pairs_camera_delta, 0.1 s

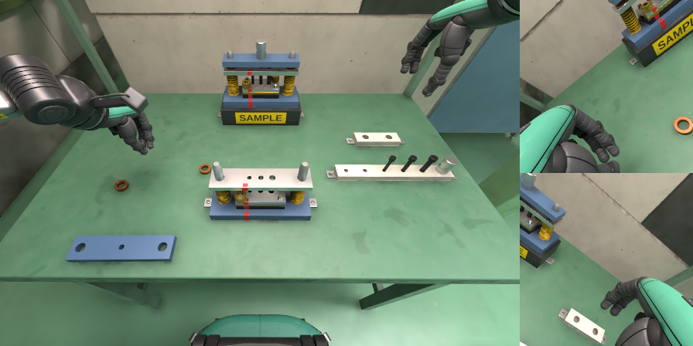R 293 -177 397, 0 62 78, 1 -78 62, 63, tips 15 8 125, 24 86 126, 6 86 125, -10 40 66, -22 39 59. L -256 -59 481, 0 63 78, 2 78 -63, 3, tips 15 -38 124, 24 -56 125, 6 -56 125, -10 -40 66, -21 -39 59. Base. Head 0 44. Camera 465, 0 -62 -78

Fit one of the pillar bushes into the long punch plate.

R: position x=+0 y=+0 z=+0 grip=+1 thumb thumb_x=+0 thumb_y=-1 thumb_z=+0 index index_x=+0 index_y=+1 index_z=+0 middle middle_x=+0 middle_y=+0 middle_z=+0 ring ring_x=+0 ring_y=+0 ring_z=-1 little little_x=+0 little_y=+0 little_z=-1 | L: position x=-16 y=+7 z=+5 rotation rx=+0.0 ry=-3.7 rz=-4.7 grip=+32 thumb thumb_x=+0 thumb_y=+18 thumb_z=+0 index index_x=+0 index_y=-18 index_z=+0 middle middle_x=+0 middle_y=-18 middle_z=+0 ring ring_x=+0 ring_y=+0 ring_z=+0 little little_x=+0 little_y=+0 little_z=+0 | base forward=+0 left=+0 turn_left=+0.0
